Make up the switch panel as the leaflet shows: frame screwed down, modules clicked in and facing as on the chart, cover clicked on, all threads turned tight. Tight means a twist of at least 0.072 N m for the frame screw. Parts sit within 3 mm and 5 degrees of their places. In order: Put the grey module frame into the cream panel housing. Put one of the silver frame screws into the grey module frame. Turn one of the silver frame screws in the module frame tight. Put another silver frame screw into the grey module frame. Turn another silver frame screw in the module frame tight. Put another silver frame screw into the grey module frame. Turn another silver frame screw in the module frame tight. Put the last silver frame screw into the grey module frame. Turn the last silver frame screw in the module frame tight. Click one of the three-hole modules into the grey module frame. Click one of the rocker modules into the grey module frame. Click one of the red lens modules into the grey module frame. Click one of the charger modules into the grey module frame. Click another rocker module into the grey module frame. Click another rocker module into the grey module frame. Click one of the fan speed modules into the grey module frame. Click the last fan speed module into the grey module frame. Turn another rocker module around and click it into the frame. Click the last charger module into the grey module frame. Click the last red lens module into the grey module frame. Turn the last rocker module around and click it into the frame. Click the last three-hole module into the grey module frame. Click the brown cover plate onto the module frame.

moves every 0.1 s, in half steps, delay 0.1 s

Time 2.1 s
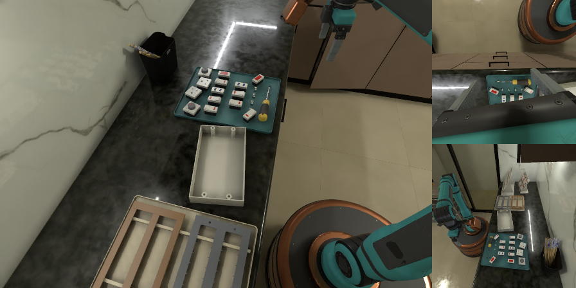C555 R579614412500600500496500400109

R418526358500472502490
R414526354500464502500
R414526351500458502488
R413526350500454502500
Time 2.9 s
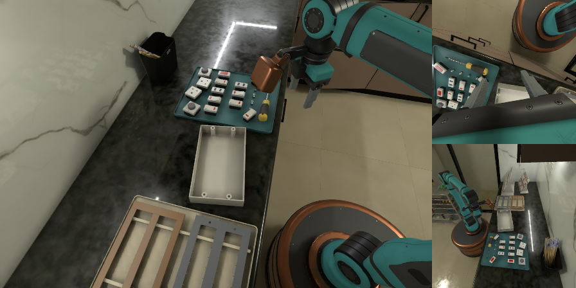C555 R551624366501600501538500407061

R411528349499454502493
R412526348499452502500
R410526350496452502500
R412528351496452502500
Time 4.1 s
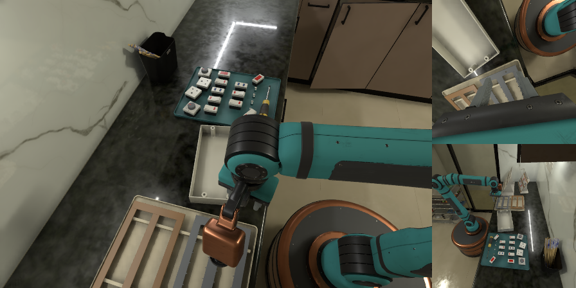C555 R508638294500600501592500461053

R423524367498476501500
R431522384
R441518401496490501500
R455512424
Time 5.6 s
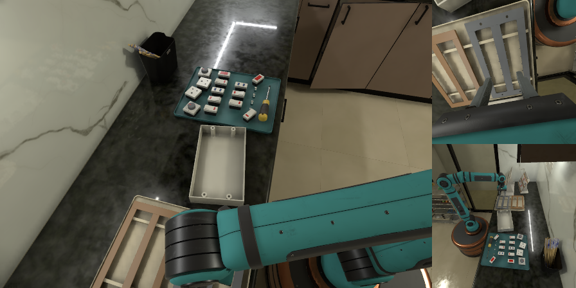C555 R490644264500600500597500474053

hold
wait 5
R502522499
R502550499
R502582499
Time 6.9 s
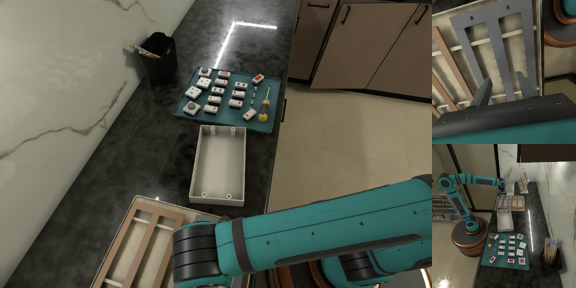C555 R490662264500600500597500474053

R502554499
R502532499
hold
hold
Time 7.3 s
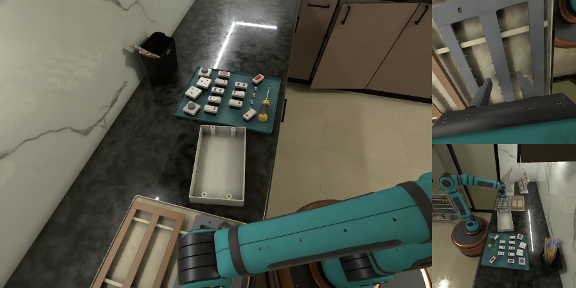C555 R490669264500600500597500474053

R502498501500500500460
R502498501500500500460
R502498501500500500462
hold
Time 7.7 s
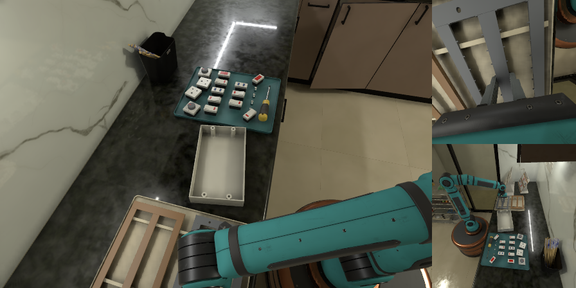C555 R490670264500600500597500474025

R502498499
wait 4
R502468499
R503438503
R504402514
R504386532
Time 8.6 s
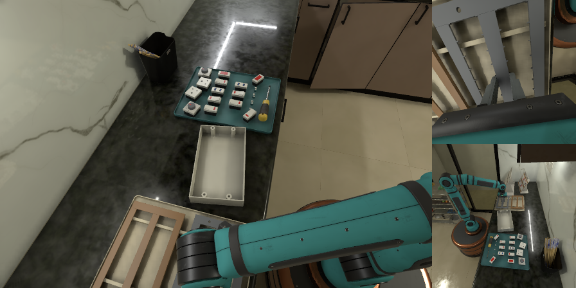C555 R490664264500600500597500474025

R507396564500496500500
R509416595500494500500
R511444621502492499500
R513466635502490500500
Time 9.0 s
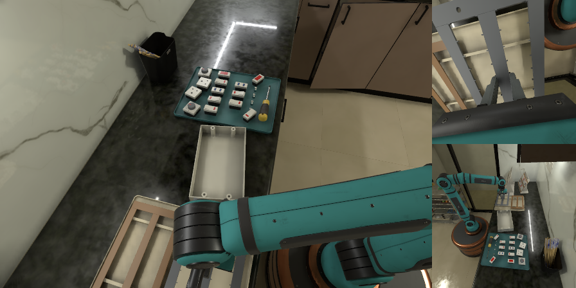C555 R491649275500600499597500476025

R513480641502490500500
R516484644502490500500
R515486644502490500500
R515486644502490500500
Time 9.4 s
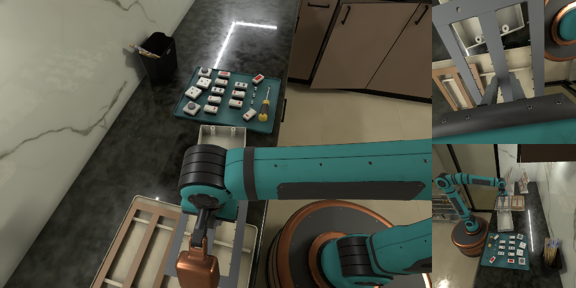C555 R493645297500600499598500482025

R515488644502490500500
R515488643502490500500
R514488641504492499500
R513488635504492499500
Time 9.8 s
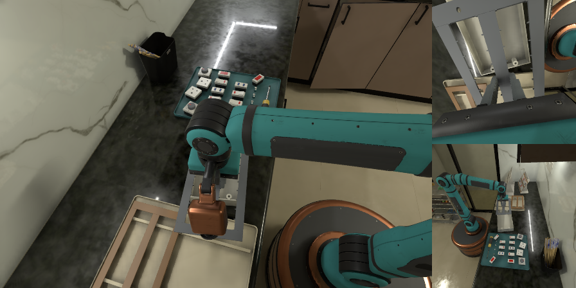C555 R495643320500600499599500488025

R514488619
R511490601502496500500
R510492579
R508494560
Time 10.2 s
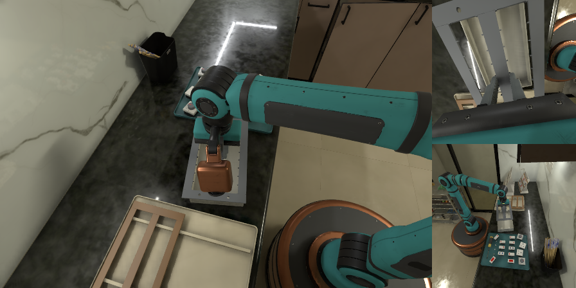C555 R497641339500600500600500491025

R505496536
hold
hold
hold
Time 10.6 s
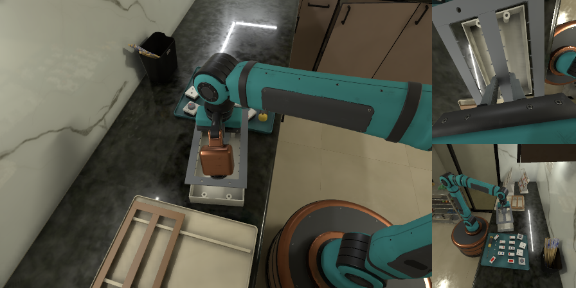C555 R497641345500600500600500491025

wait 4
R502496498
hold
hold
hold
R502498498
hold
hold
R502520498
R502546498
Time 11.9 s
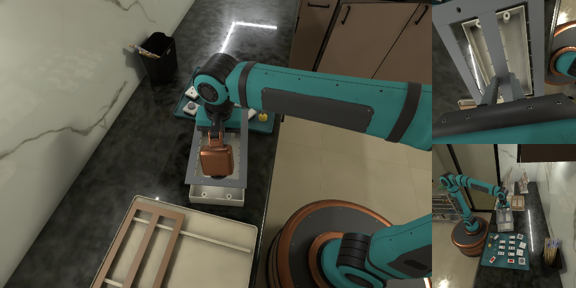C555 R497642345500600500600500491025

R502572498
R500582498
R502580498
R502570498
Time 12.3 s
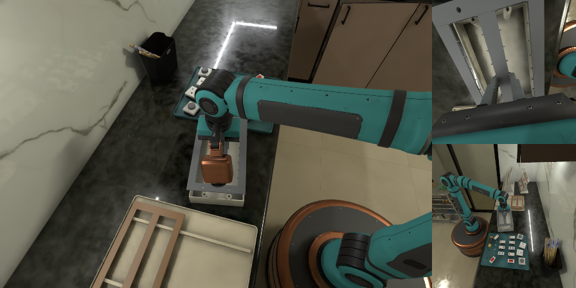C555 R497654345500600500600500491025

R502554498
R502538498
R502520498
hold
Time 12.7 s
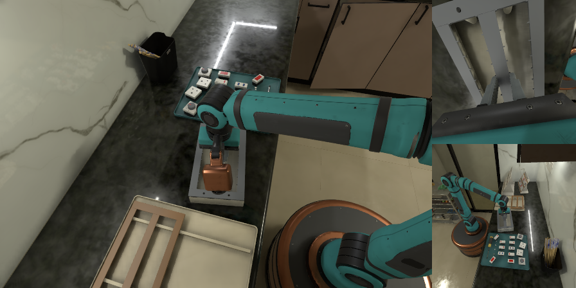C555 R497662345500600500600500491025

hold
R502500498
hold
hold
R502498498498500500515
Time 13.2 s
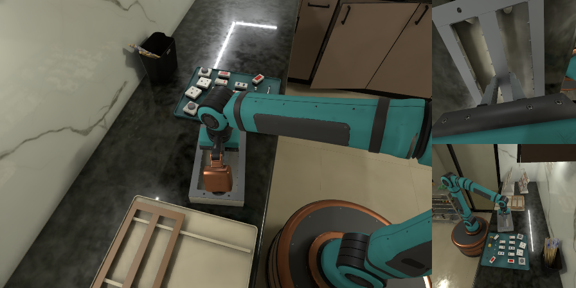C555 R497663345500600501600500491025

hold
hold
hold
hold
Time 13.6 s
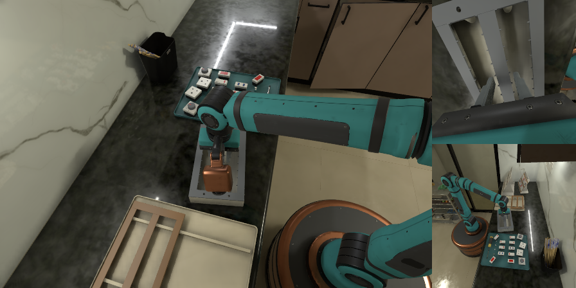C555 R497663345500600500600500491040

hold
R502470502
R507446511500500500495
R524438544
R543452578500500500493
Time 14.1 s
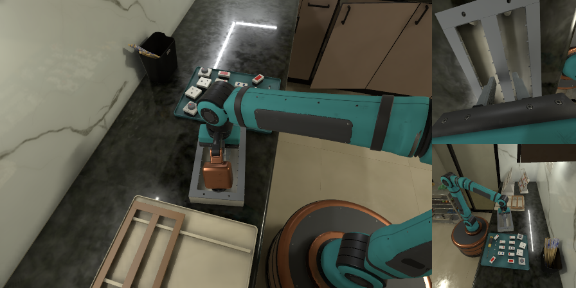C555 R498657347500600500600500491035

R556472609
R563486623502500500494
R566494629
R568498629
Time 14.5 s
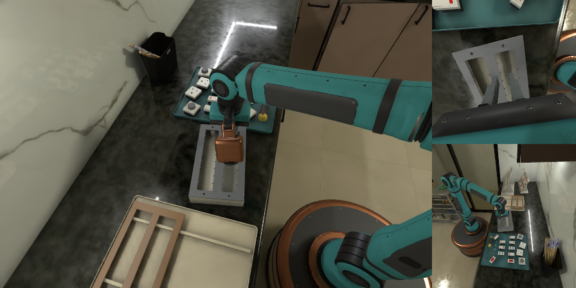C555 R507653365499600499600501491023

R568498629
R568498629
R565498627
R563502621502500498500
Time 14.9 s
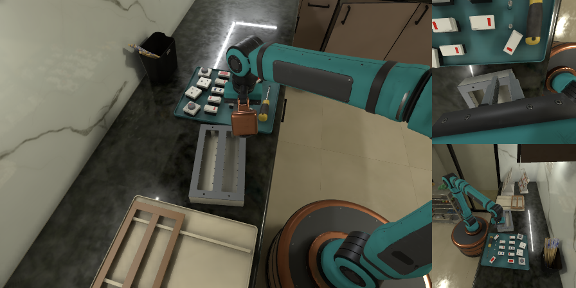C555 R518653386499600499600501491023

R556506608
R548514590
R534522563
R521526536
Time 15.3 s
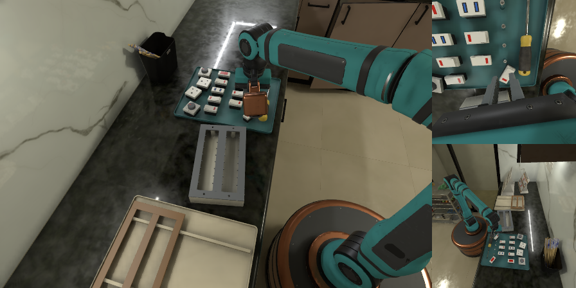C555 R526655402500600500600500491023

R511522515
hold
hold
hold
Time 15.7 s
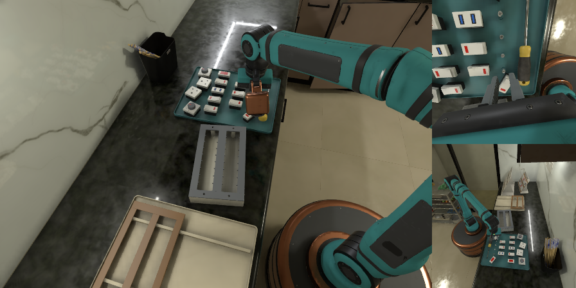C555 R527658404500600500600500491023

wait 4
R500518498
R500540498
R500554498
R502550498
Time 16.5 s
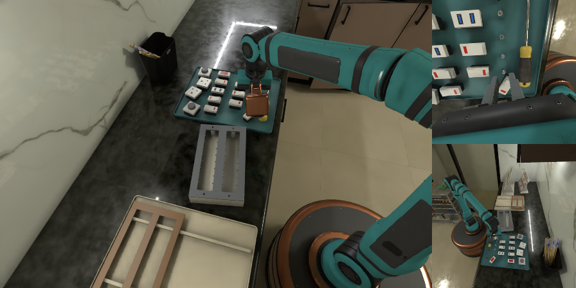C555 R527662404500600500600500491023

R502532498
hold
hold
R502498498500500500477
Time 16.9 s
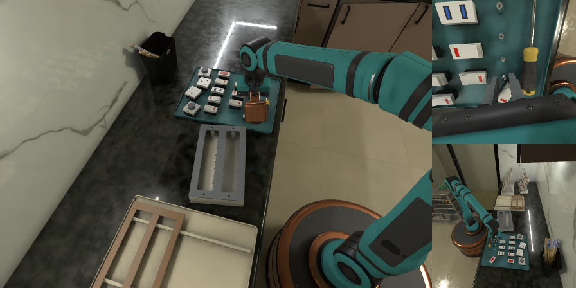C555 R527668404500600500600500491023

hold
hold
hold
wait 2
R502470498
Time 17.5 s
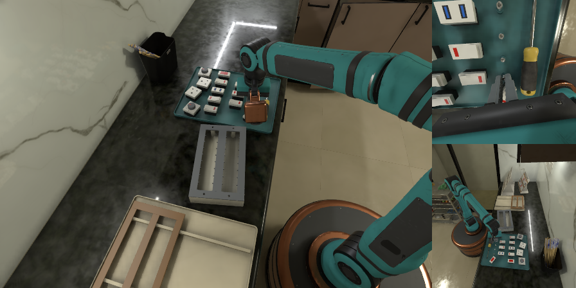C555 R527668404500600500600500491007

R500442496500498500500
R495418486500488502500
R486412475500478500500
R479428459500466500500
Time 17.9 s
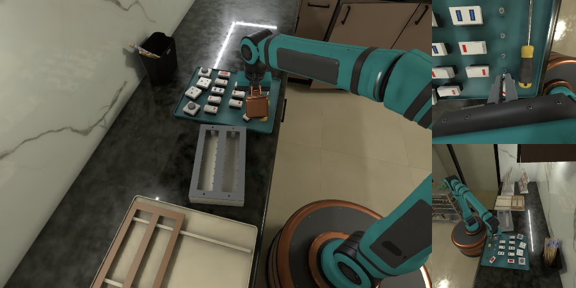C555 R526658402500600500600500496007

R472446449500460500500
R469468442500456500500
R466480439500454500500
R464490437500452500500
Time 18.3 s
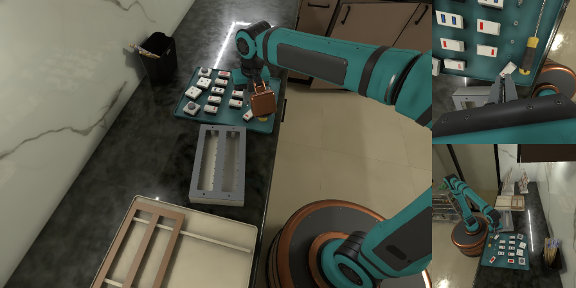C555 R521651394500600501598500520007

R464494436500454500500
R464498436498454501500
R465500437497456501500
R464502435499460502500
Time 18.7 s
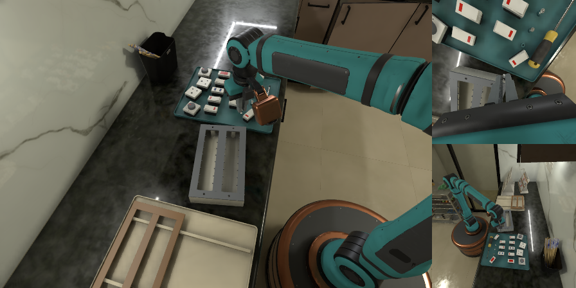C555 R514651384500600500590500545007

R465508436500468500500
R472516449500480500500
R484522466
R492518483
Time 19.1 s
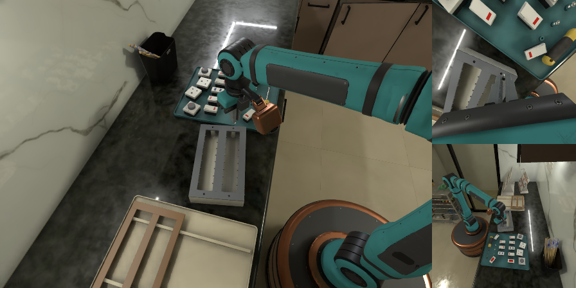C555 R509653376500600500582500557007

hold
hold
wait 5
R501500498
R501504498
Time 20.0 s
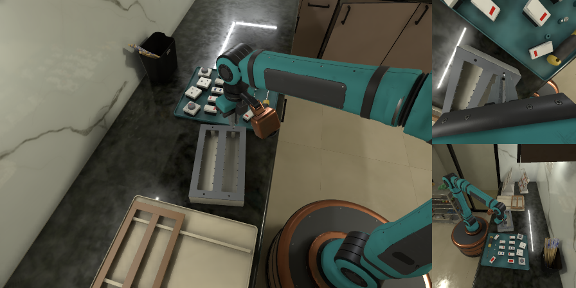C555 R509655375500600500582500557007

R501508498
R501510498
R501510498
R501510498
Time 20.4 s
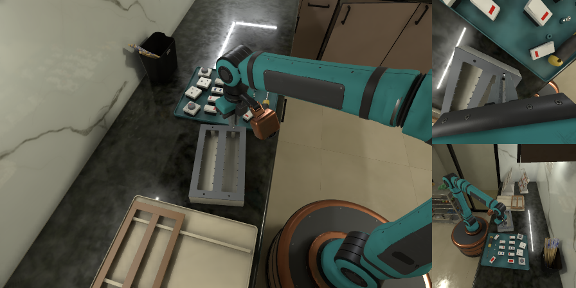C555 R509657375500600500582500557007

R501510498
R501510498
R501512498
R503512500
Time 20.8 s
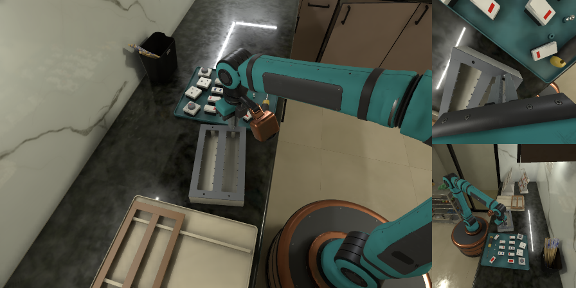C555 R509659375500600500582500557007

hold
R502504497
R501498498
hold
hold
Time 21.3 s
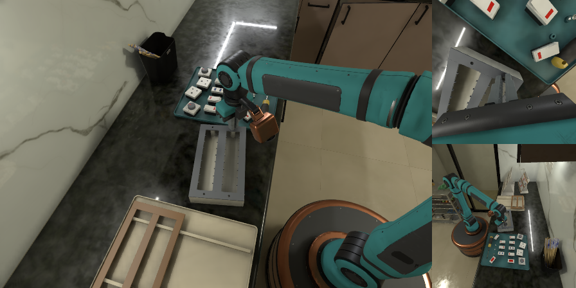C555 R509660375500600500582500557007

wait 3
R502498497500544500500
R502498497502590501500
R502498497502628501500
R503498499500640500500
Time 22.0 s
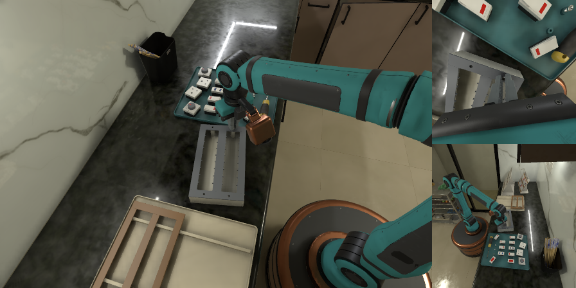C555 R509660375500600500595500532007

R502498498500642502500
R502498498500642502500
R502498498500644502500
R501498497501644502500
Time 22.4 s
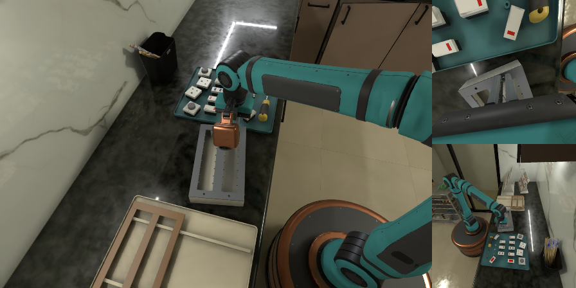C555 R509660375500600500589500454007

R503498498501644502500
R503498497501644501500
R501498498502644501500
R503498499500644500500
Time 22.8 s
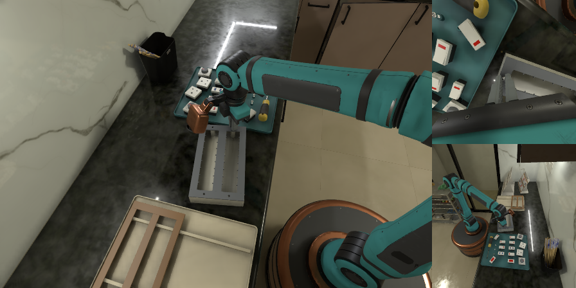C555 R509660375500600500527500404007

R502498498500644500500
R502498498502644500500
R501498498502644500500
R504498498502644499500
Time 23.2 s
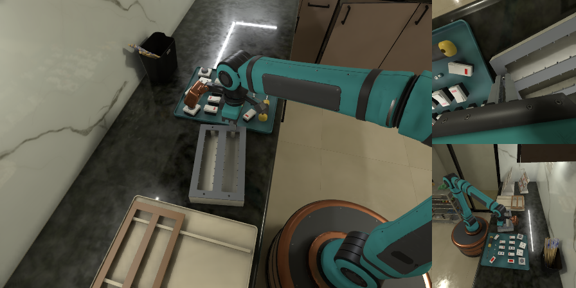C555 R509660375500600499449499414007

R503498498502644499500
R503498497501644499500
R503498499501644498500
R503498499501644498500
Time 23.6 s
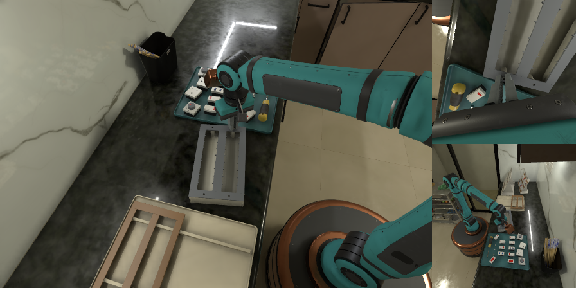C555 R509660375499600500402499479007

R502498498500644498500
R502498498500642498500
R501498498500642500500
R504498498500644500500
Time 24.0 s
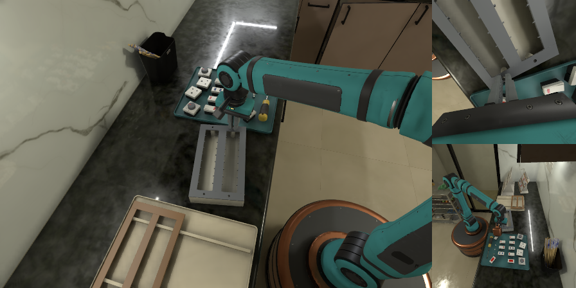C555 R509660375500600500417500556007

R503498497500644500500
R502498497498644499500
R503498499498644499500
R502498499498644499500
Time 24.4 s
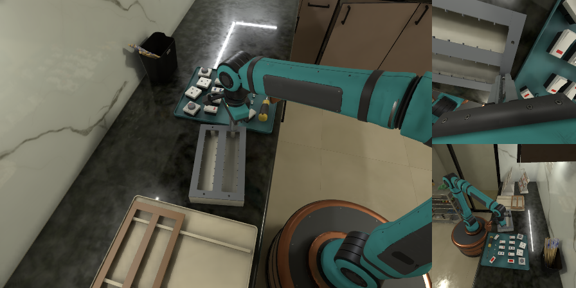C555 R509660375499600501484499599007

R502498498498624500500
R502498498498580500500
hold
R504498498500512500500
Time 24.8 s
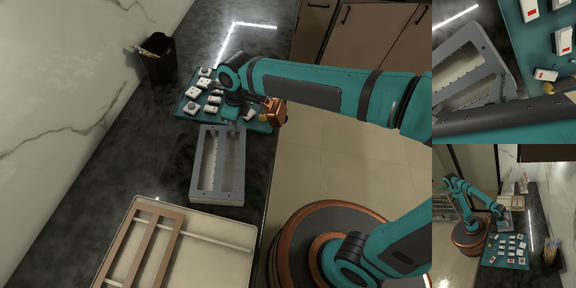C555 R509660375500600500546500589007

hold
hold
hold
R503498498500500500511
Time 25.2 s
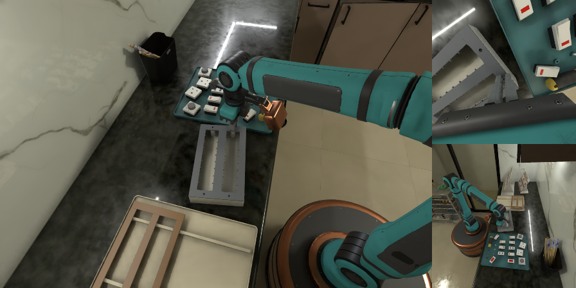C555 R509660375500600500548500588007

hold
R501498497
hold
R501498497500494500500
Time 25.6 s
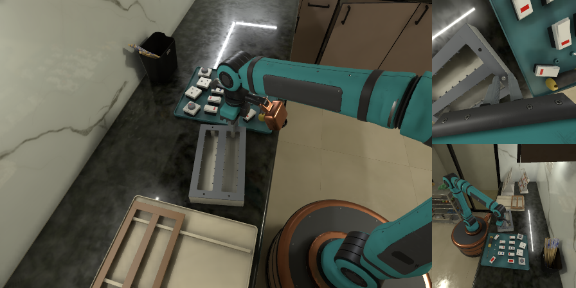C555 R509660375500600500548500587018

R502498499500460500500
R502498499500416500500
R501498497500378500500
R501500497500362500500
